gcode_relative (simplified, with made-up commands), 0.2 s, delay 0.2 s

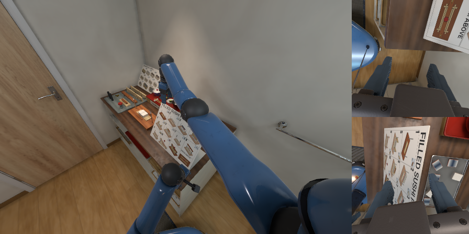R 753 -61 1174, 10 2 -99, 79 -60 7, 65. L 357 -97 932, 26 -29 -92, 54 -75 39, 65. Base. Head -9 41. Camera 110 -19 1570, 75 -11 -65, -15 -99 0

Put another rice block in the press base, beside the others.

T1 G91 G1 X-0.5 Y-1.0 Z0.5
T2 G91 G1 X-0.5 Y-0.6 Z0.1
M100 (base) -1.9 -55.6 4.4
